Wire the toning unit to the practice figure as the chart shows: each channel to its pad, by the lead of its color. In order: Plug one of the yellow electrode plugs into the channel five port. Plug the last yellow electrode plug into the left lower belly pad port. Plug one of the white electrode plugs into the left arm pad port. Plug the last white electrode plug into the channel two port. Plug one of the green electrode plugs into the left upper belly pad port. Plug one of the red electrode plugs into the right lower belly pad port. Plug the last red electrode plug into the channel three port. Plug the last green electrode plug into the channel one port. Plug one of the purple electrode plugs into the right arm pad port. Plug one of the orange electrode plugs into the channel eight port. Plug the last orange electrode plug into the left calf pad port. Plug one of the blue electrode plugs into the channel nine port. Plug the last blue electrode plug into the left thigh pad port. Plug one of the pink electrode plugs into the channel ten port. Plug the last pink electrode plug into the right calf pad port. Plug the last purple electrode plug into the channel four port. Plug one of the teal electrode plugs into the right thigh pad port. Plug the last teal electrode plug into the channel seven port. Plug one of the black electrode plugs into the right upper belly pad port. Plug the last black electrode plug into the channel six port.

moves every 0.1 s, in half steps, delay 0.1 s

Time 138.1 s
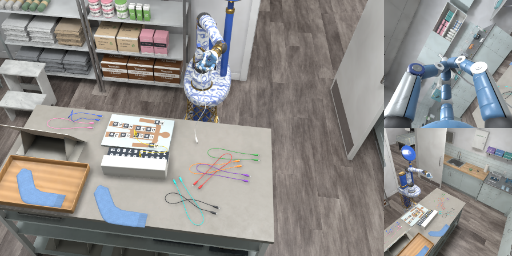C550 R517787593458483411492598484001t500495642i510501644m491501644e521806726

hold
R459506495501510492500
R421518493504518482500
R411544489511520469500
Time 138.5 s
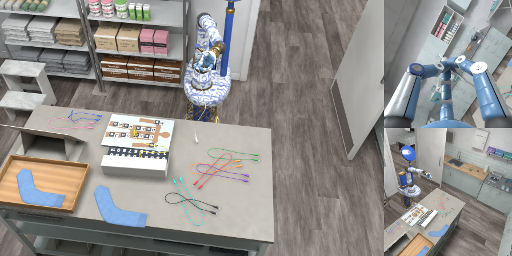C550 R509789592451487414498599486001t500495642i510501644m491501644e521806724

R417572491514522457500
R429590494518522448500
R441600493519520442500
R449598494517522442500
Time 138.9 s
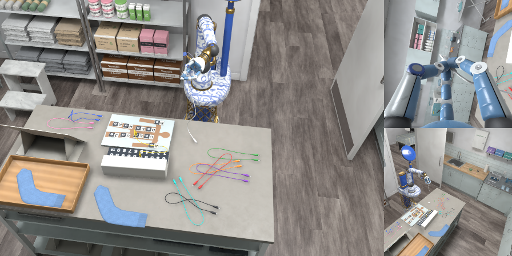C550 R492809590439519423534594495001t500495642i510501644m491501644e521805719

R453594494515522443500
R453590494515522441500
R453588496513524441500
R455586494509526441500
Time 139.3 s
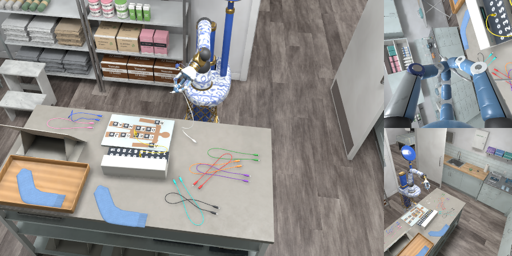C550 R481831589443553437571570494000t500495642i510501644m491501644e521806709

R455586494507526441500
R453586496507526439500
R453584496505526439500
R453586496501526442500
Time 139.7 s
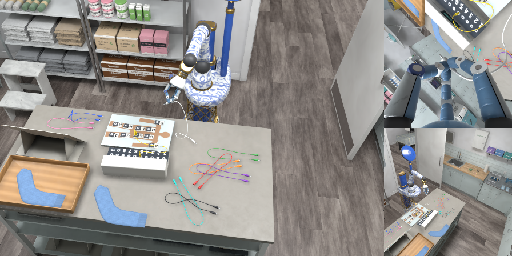C550 R471851589462578450592532480000t500495642i510501644m491501644e518808697

R453586496499528442500
R451584496497528442500
R451586496495528442500
R454586498493528442500
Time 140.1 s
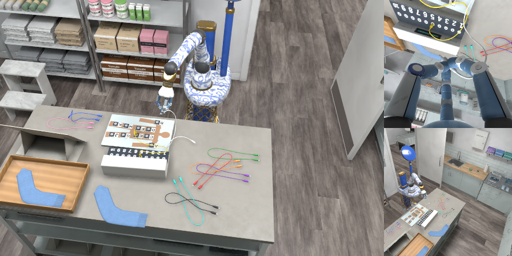C550 R462871587488588454591490459000t500495642i510501644m491501644e509813686

R454586498491528443500
R454588498489528443500
R452590500489528443500e431540466
R454594500487530443500
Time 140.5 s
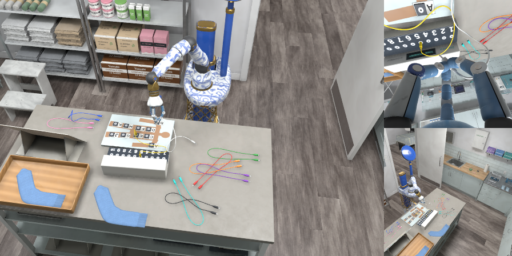C550 R452891587516583447567452444000t500495642i510501644m491501644e495820678

R456600498487530445500
R460606499490528449500
R468610501490526457500
R480604502494516474500
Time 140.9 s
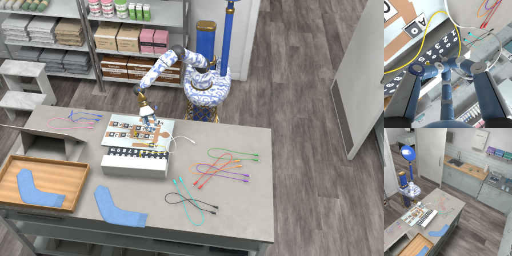C550 R444914586533569436530428438000t500495642i510501644m491501644e478833674

R490588501
R498566500
R502546502
R502526502
